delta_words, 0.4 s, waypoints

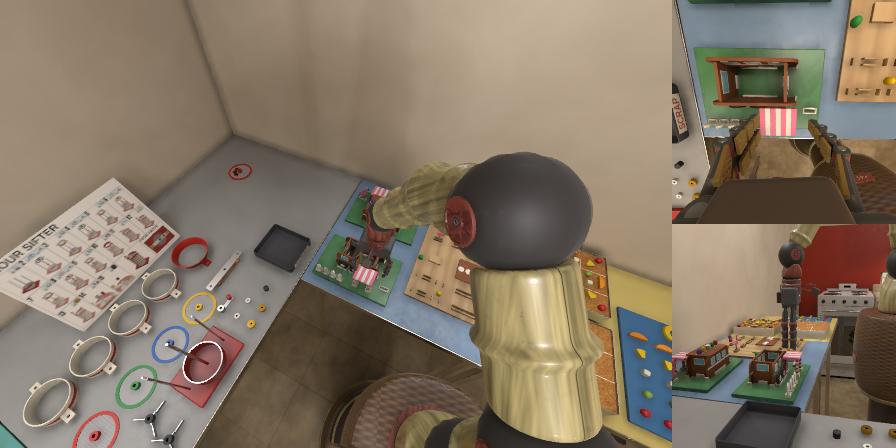R 115 802 408, -1 100 0, 92 1 -40, 78. Base. Camera 935, 0 81 59, 100 0 0

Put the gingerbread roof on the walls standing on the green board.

R right 115 up 20 away 8 ccw 25 close 45 B500500500
